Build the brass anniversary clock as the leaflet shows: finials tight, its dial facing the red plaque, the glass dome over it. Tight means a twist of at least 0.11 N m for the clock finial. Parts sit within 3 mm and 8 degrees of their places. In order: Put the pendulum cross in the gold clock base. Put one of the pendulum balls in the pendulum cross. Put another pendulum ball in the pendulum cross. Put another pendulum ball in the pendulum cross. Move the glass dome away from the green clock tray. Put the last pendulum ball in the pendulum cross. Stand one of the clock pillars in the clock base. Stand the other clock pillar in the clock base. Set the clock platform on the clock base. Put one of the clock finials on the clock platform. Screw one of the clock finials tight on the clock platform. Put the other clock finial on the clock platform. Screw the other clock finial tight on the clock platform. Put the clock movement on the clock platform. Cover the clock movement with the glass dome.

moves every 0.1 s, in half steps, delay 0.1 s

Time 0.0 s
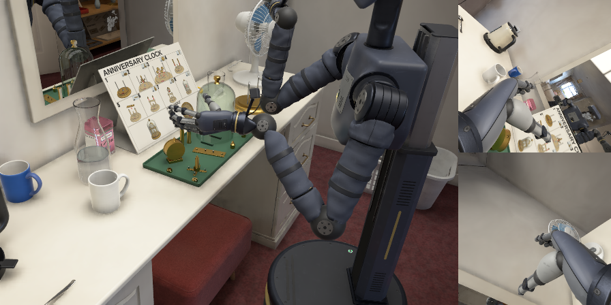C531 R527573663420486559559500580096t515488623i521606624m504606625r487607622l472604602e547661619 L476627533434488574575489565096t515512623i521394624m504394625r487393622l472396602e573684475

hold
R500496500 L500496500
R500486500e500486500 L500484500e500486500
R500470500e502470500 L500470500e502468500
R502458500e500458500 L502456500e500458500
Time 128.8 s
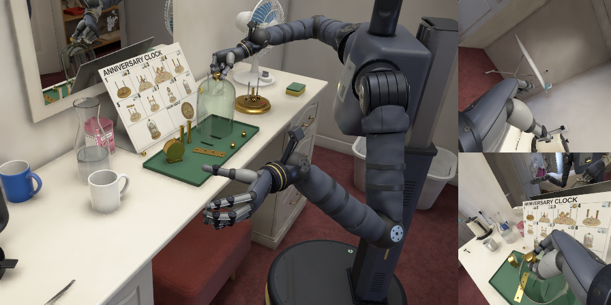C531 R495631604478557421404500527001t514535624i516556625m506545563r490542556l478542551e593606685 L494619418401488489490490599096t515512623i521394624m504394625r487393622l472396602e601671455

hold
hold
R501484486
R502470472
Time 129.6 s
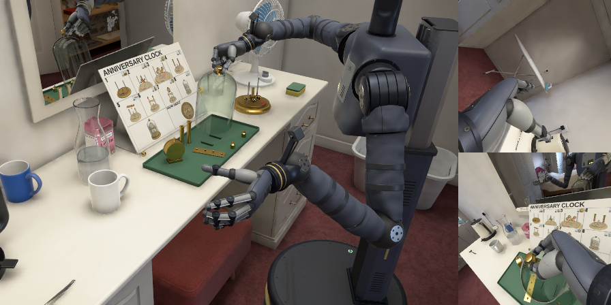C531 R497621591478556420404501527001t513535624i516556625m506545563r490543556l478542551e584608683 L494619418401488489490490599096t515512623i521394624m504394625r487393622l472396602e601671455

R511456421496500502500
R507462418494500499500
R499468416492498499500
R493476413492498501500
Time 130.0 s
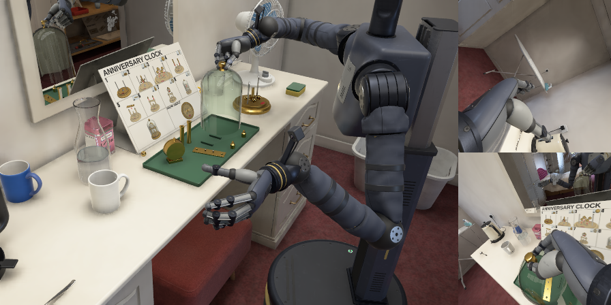C531 R498613574478552417404502527001t515534624i516556625m506545563r490543556l478542551e568610676 L494619418401488489490490599096t515512623i521394624m504394625r487393622l472396602e601672455

R485484414492500501500
R477492414492502499500e419514437
R471500415494500499500
R467506419494500501500
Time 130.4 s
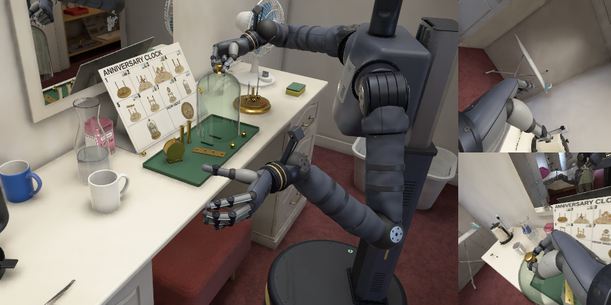C531 R494611557478548415404503527001t515534624i516556625m506545563r490543556l478542551e550613662 L494619418401488489490490599096t515512623i521394624m504394625r487393622l472396602e601672455

R462514423492500501500
R458518424492500499500
R456520426492500499500e460526430
R454522428492500501500e466522431
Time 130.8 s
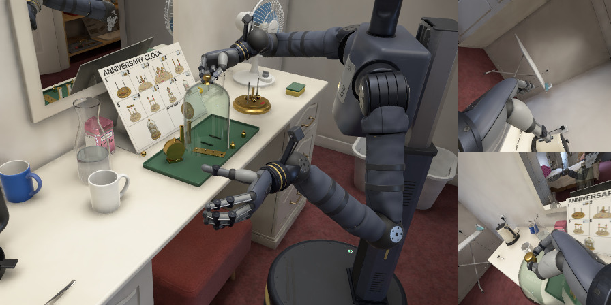C531 R484615538479543412404505526001t515534624i516556625m506545563r490543556l478542551e539620647 L494619418401488489490490599096t515512623i521394624m504394625r487393622l472396602e601672455

R454526430492502501500e472526433
R452528432492502501500e476526432
R451528434492500499500e480524432
R451528436494500499500e482520428
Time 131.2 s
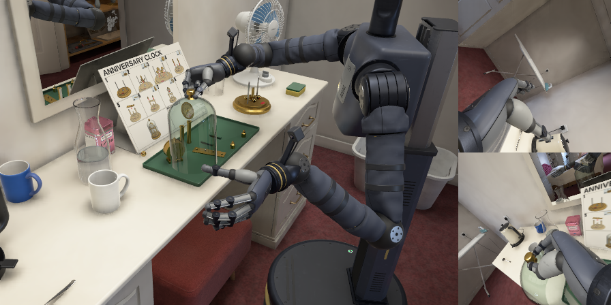C531 R475620524478538410404506526001t515534624i516556626m506545563r490543556l478542551e534625632 L494619418401488489490490599096t515512623i521394624m504394625r487393622l472396602e601672455

R451528438494500501500e486518431
R453528440e488512433
R458526448496500500500e489508437
R466520457e494506449
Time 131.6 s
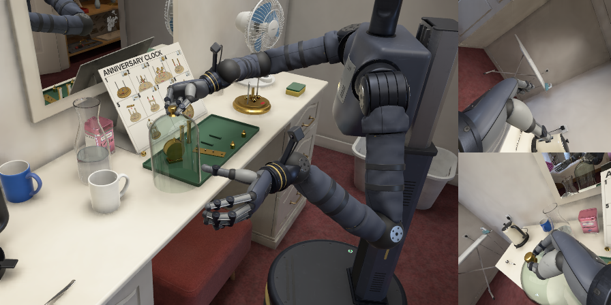C531 R463627509479535409403507525001t514534624i516556626m506545563r490543556l478542551e531627617 L494619418401488489490490599096t515512623i521394624m504394625r487393622l472396602e601672455

R476520474e497506466
R487520487e502508482
R496512498e503508492
Re502504498
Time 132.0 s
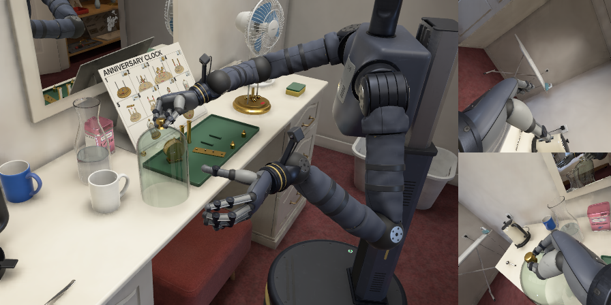C531 R459631504478534409403507525001t514534624i516556626m506545563r490543556l478542551e531629612 L494619418401488489490490599096t515512623i521394624m504394625r487393622l472396602e601671455

R502498502
hold
hold
R502504500500502502500
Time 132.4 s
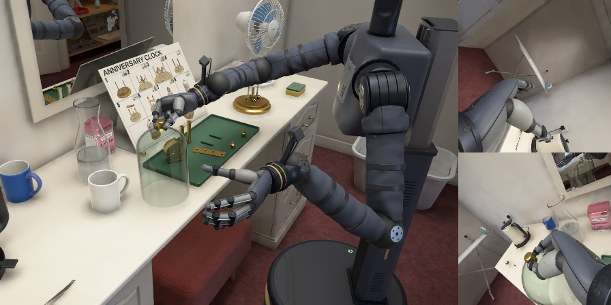C531 R459631505478534409404507525001t515534624i516556626m506545563r490543556l478542551e531629612 L494619418401488489490490599096t515512623i521394624m504394625r487393622l472396602e601671455

R504510500500502504500
R504514500501500506500
R502514502e504506504
R502516502500500502500e502506502
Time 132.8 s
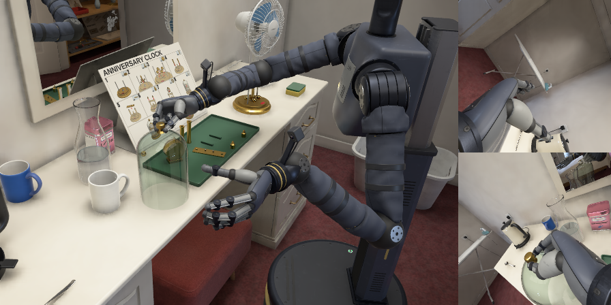C531 R460634504477534409404504526001t515534624i516556626m506545563r490543556l478542551e532632612 L494619418401488489490490599096t515512623i521394624m504394625r487393622l472396602e601671455

R502512500500500502500
R502512500t507529487
R502508500
R500504502
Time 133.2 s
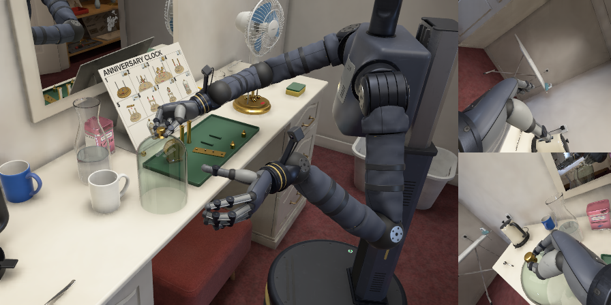C531 R460637504477534409403503526001t515534624i516556626m506545563r490543556l478542551e533634612 L494619418401488489490490599096t515512623i521394624m504394625r487393622l472396602e601672455

R500502502
R500502502
hold
hold
R500498500
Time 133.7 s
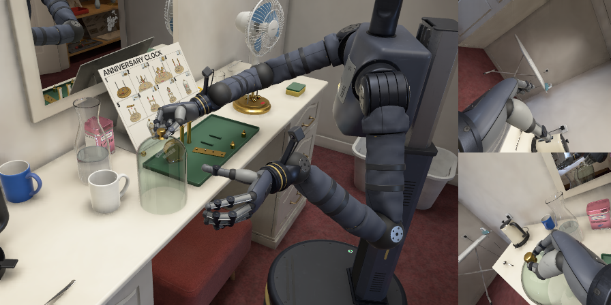C531 R460638504476534409403503526002t515534624i516556626m506545563r490543556l478542551e533634612 L494619418401488489490490599096t515512623i521394624m504394625r487393622l472396602e601672455

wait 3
Rt504519493i503482492
R500500502t501503499i501497499
Rt500499500i500501500
Rt500498500i500502500
R500500500t501497500i500503500
Rt501495500i499507500m500500502r500499501l500499501
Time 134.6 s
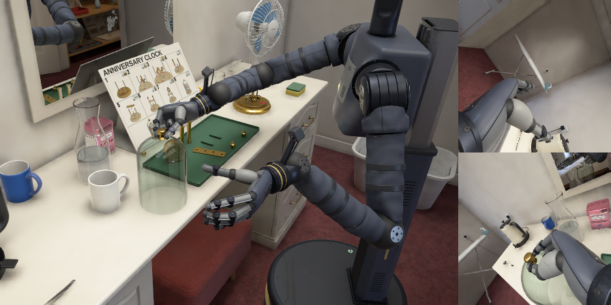C531 R460638505476534409403503526006t515531624i516559626m506545563r490543556l478542551e533634612 L494619418401488489490490599096t515512623i521394624m504394625r487393622l472396602e601672455

Rt501488500i499513500m500501504r500499502
Rm500499507r500498506l501498505
Rt500495500m500499504r500499504l501499504
Rt500501500i500502500m500498505r501497504l501499506
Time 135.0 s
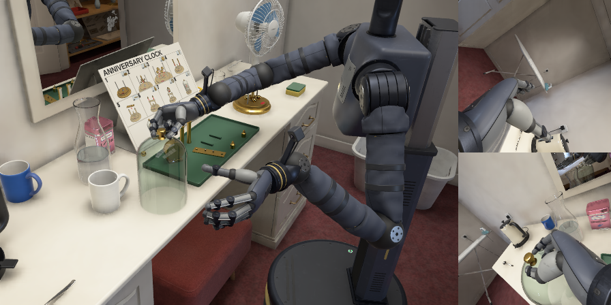C531 R460638504476534409404503526022t515520624i515571626m507545568r490541560l478540554e533634611 L494619418401488489490490599096t515512623i521394624m504394625r487393622l472396602e601672455

R501496506m500499504r500498503
R502490518m500499504r500499503l500499504
R501482534m500500502r500500502l500500502
R500478548504498500500m500501502
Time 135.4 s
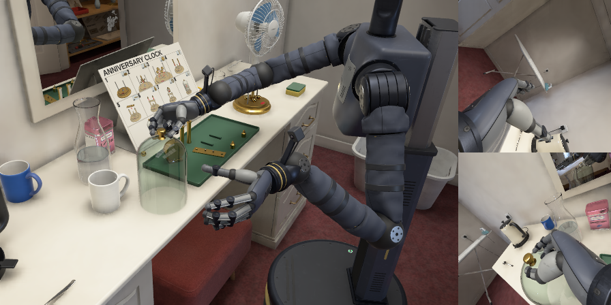C531 R460636507476534409404503526020t516522624i515572626m507543573r490539564l478539559e533633615 L494619418401488489490490599096t515512623i521394624m504394625r487393622l472396602e601672455

R500482552508492499500r500501501e493460556
R492494547514486497500r500501501e487438555
R486506545520484496500r500501501e486432545
R486514541520484496500r500501501e491440535
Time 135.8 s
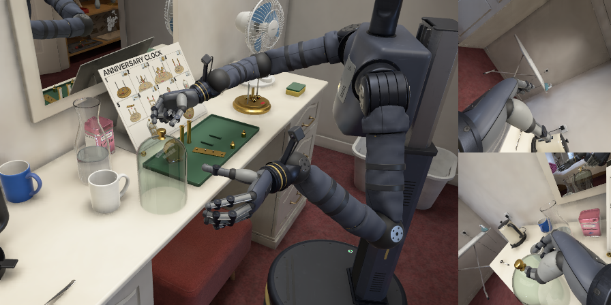C531 R459635519484544411402502518020t516522624i515572626m507544574r490540565l478540559e531622626 L494619418401488489490490599096t515512623i521394624m504394625r487393622l472396602e601672455

R489512533514488497500r500500501e496454526
R494506518
hold
hold
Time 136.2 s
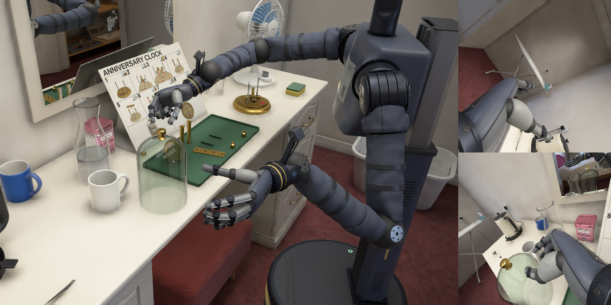C531 R458637523490549414401502513020t516522624i515572626m507544574r490540566l478540559e530617629 L494619418401488489490490599096t515512623i521394624m504394625r487393622l472396602e601671455

hold
Ri500501500
Rt499494501i499508501
Rt499482502i499520501
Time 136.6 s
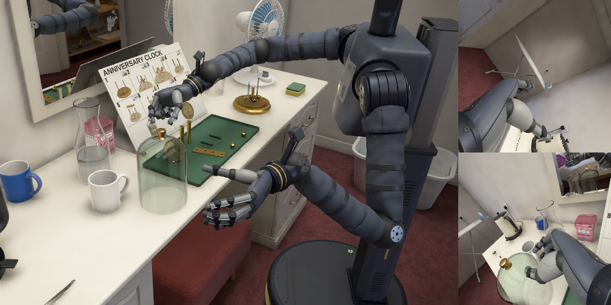C531 R458637523490549414401503513022t515521625i515574626m507544574r490540566l478540559e530617629 L494619418401488489490490599096t515512623i521394624m504394625r487393622l472396602e601671455

Rt500472500i500527499
Rt500472498i501525497
hold
Rt500491498
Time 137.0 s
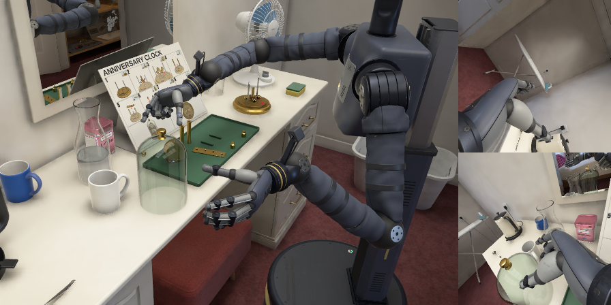C531 R458637523490549414401503513068t515491624i515604624m507544574r490540566l478540559e530617629 L494619418401488489490490599096t515512623i521394624m504394625r487393622l472396602e601671455

hold
hold
R493508513504496498500t500510501i500494501
R486518523510492499500t500516501i500489502
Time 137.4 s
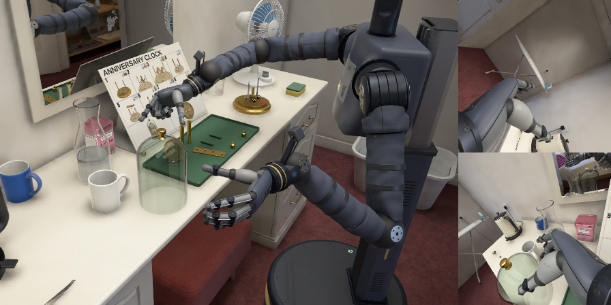C531 R457638525491551415401503512064t515493624i515601625m507544574r490540566l478540559e530616630 L494619418401488489490490599096t515512623i521394624m504394625r487393622l472396602e601671455

R484522529516488499500t500515499i500488501
R484524529520484498500t500511494i500487494
R479524530526482500500t501511486i500489490
R479526530530478501500t501510485i501488483
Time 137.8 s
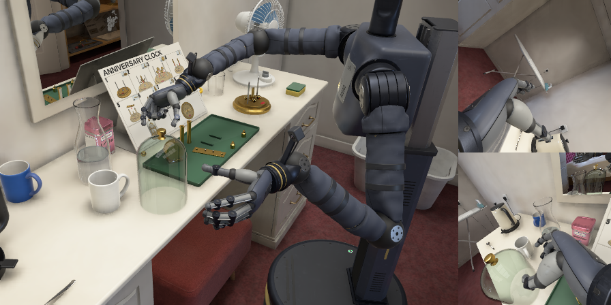C531 R453644532502565424400502500038t516511615i516584618m507544574r490540566l478540559e529606630 L494619418401488489490490599096t515512623i521394624m504394625r487393622l472396602e601671455

R482526527530476501500t501510488i501490487
R482524525530476503500t501512494i501490492
R486526521530476505500i501490498
R486526519530476507500t500504499i500495500
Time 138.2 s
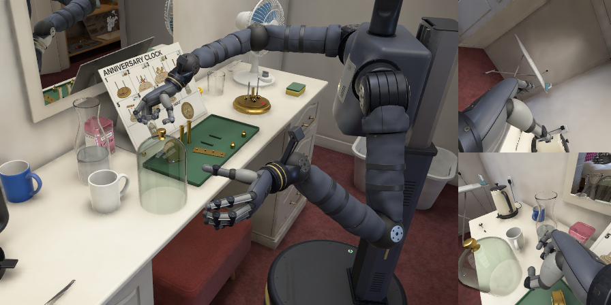C531 R450649537511578439401502485021t517523607i517572607m507544574r490540566l478540559e527604625 L494619418401488489490490599096t515512623i521394624m504394625r487393622l472396602e601671455

R486524519530476507500i501495500
R486524519529476509500i501496500
R489526517529478511500i500497500
R489526517529478511500t501503500
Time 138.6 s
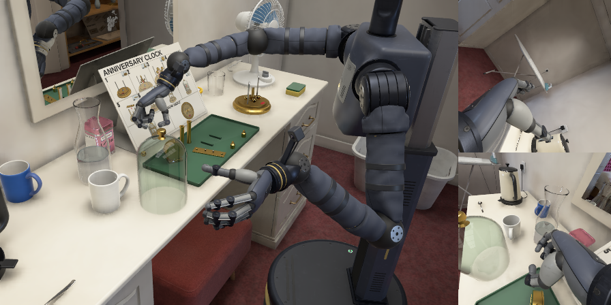C531 R448656542515590460405502468017t517523606i518567608m507544574r490540566l478540559e526605619 L494619418401488489490490599096t515512623i521394624m504394625r487393622l472396602e601671455

R489524517529476512500t501504500
R489526517527476514500t500502500
R491528517527478514500t500502499i501496499m500500499r500500499
R491528517527478514500t500502500i500499500m500499500r499500500
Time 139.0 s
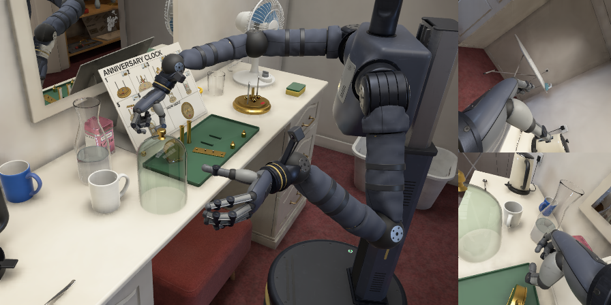C531 R445662546512598482412501452014t517526606i517566608m507544574r490540566l478540559e525606613 L494619418401488489490490599096t515512623i521394624m504394625r487393622l472396602e601671455

R491526517525478516500i500498499
R491528517525476518500i500502501r500500501
R492528519524476520500
R492530519522478520500
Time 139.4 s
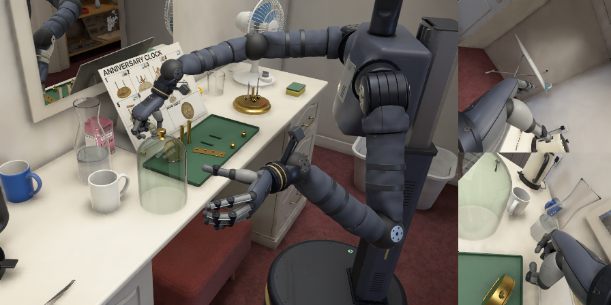C531 R443668551500600502422501438011t517528606i518566608m507543574r490540566l478540559e525607611 L494619418401488489490490599096t515512623i521394624m504394625r487393622l472396602e601671455

R490530521522478520500e502502504
R490534521520476522500e501504508
R490534523518478522500
R490534525518478522500
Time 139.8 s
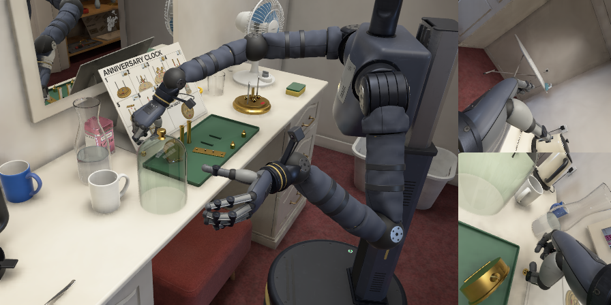C531 R439676557481597517435500424011t517528606i518566608m507543574r490540566l478540559e525609613 L494619418401488489490490599096t515512623i521394624m504394625r487393622l472396602e601672455

R492534523516480519500
R492532523513484517500
R490530523509488513500
R490526519505492508500
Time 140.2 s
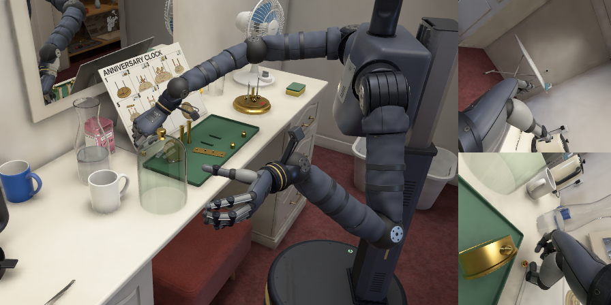C531 R437682562468592522444501417011t517528606i518566608m507543574r490540566l478540559e526613615 L494619418401488489490490599096t515512623i521394624m504394625r487393622l472396602e601672455

R495516512
R498504504500500502500
hold
hold
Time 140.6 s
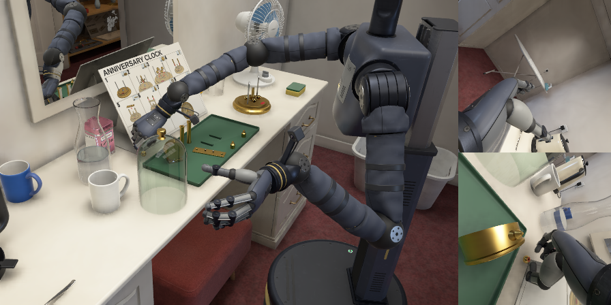C531 R436684563466591523444500417011t517528606i518566608m507543574r490540566l478540559e527614616 L494619418401488489490490599096t515512623i521394624m504394625r487393622l472396602e601672455

R498512504
R494526505
R492532505
R492528503
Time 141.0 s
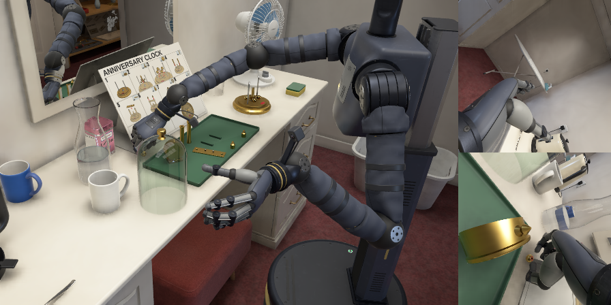C531 R435689564467592523444500417011t517528606i518566608m507543574r490540566l478540559e527618613 L494619418401488489490490599096t515512623i521394624m504394625r487393622l472396602e601672455

R496522504
R498516504
R498510504
hold
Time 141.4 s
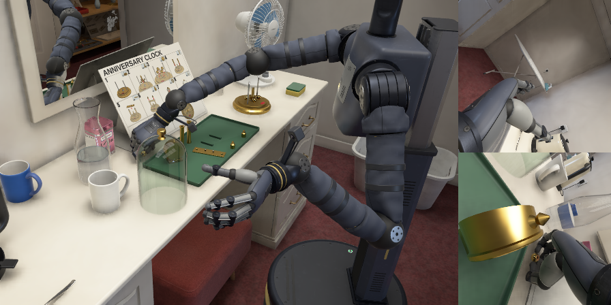C531 R434691564466591522445500417011t517528606i518566607m507543574r490540566l478540559e528621611 L494619418401488489490490599096t515512623i521394624m504394625r487393622l472396602e601672455

Ri499500500
Rt500504500i500496500
R500504502t500505500
Ri500496501
Ri500496501
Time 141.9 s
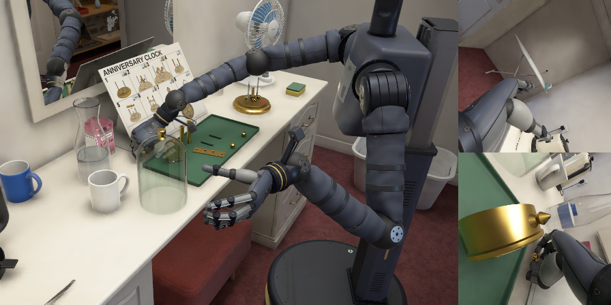C531 R434692564466591522444500417006t517532606i518563607m507543574r490540566l478540559e528621611 L494619418401488489490490599096t515512623i521394624m504394625r487393622l472396602e601672455

Rt500498500i500499500
R502502504t500500499i500498499m500501498r500501498l501500499
R502500504t500501498i500498498m500500497r500500497l501500497
R500492502t501504498i501497499m500500497
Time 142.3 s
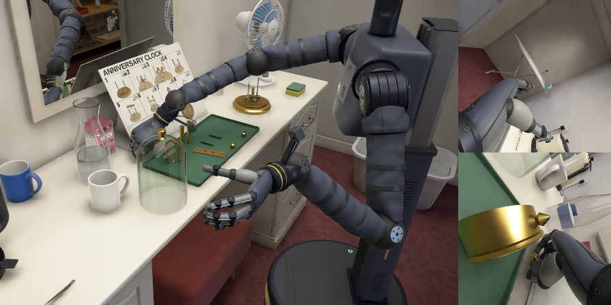C531 R434691564466591522444500417007t517531606i518562607m507544573r490540565l479540559e528620611 L494619418401488489490490599096t515512623i521394624m504394625r487393622l472396602e601672455

R500482500t500503499m500500497r500500497
R500476500t500501500i500498500m500500497r500500497l500500498
R500476500m500500497l500500498
R500486500t500501500r500501498l500501498
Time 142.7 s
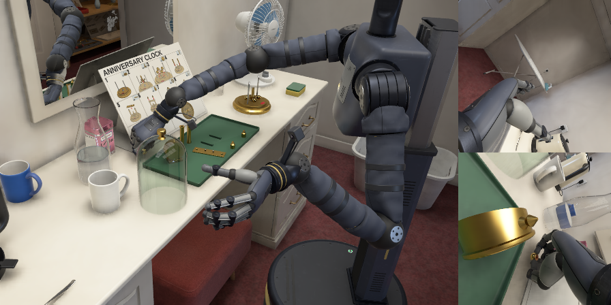C531 R434688564466591523444500417005t517532606i518561607m507543569r490540562l479540556e527618613 L494619418401488489490490599096t515512623i521394624m504394625r487393622l472396602e601672455

R500494502
hold
hold
R511490513e500482526
